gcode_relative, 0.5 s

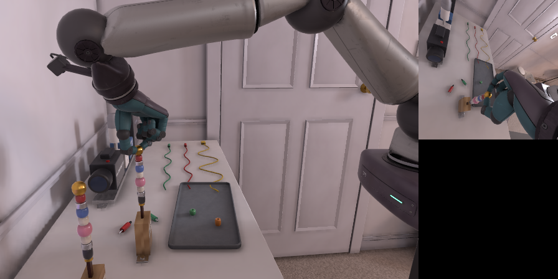R 646 46 217, 0 0 -100, -41 -91 0, 6, tips 18 32 107, 19 61 108, 6 45 63, -10 43 56, -22 42 51. Base. Camera 507 572 401, 1 -96 -28, -100 -1 0

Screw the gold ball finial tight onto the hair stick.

G91 G1 X0.0 Y0.0 Z0.0 A0.0 B0.0 C0.0 S8.6
M100 (thumb) -0.2 -8.9 3.4
M100 (index) -1.8 9.3 3.4
M100 (middle) 0.0 0.2 -0.5
M100 (ring) 0.0 0.1 0.0
M100 (little) -1.0 0.5 -0.6
